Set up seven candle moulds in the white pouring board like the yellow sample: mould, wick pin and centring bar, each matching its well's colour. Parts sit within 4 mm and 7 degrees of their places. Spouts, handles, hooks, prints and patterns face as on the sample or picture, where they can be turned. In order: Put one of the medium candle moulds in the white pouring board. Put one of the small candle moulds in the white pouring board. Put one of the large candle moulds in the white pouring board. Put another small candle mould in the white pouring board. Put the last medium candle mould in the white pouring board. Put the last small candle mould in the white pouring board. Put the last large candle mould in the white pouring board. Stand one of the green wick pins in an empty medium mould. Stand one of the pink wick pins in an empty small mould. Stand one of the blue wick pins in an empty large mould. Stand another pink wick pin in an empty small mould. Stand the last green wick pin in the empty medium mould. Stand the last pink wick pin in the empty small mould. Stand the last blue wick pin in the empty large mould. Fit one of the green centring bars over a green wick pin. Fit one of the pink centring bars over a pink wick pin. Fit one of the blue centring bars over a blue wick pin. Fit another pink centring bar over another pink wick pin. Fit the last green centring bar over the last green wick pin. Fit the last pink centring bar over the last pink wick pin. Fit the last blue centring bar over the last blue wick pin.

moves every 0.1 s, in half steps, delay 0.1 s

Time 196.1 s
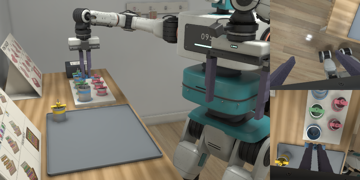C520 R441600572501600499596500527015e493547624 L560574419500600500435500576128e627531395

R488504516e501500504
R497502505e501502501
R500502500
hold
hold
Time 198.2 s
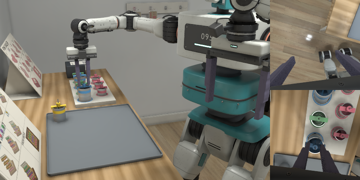C520 R439610575500600500596500527032e495547625 L560574419500600500435500576128e627531395

R500420500500500500540
R500410500500500500540
R500414500500500500540
R500432500500500500540
R500456500501500499540
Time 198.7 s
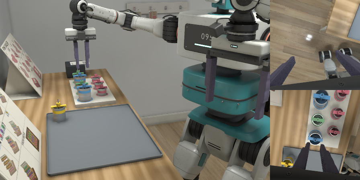C520 R439588575500600499596500527053e491546623 L560574419500600500435500576128e627531395

R500478500501500499540
R500494500500500500540
R500500500500500500540
R500502500500500500540
R500502500500500500540
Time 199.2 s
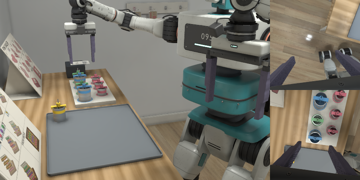C520 R439586575500600500596500528108e490546622 L560574419500600500435500576128e627531395

R500502500500500500520
R500500500
hold
hold
hold
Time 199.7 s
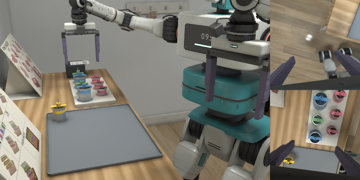C520 R439586575500600500596500528128e490546622 L560574419500600500435500576128e627531395

hold
hold
hold
hold
hold
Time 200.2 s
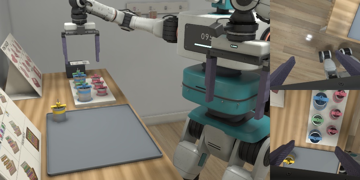C520 R439586575500600500596500528128e490546622 L560574419500600500435500576128e627531395

done
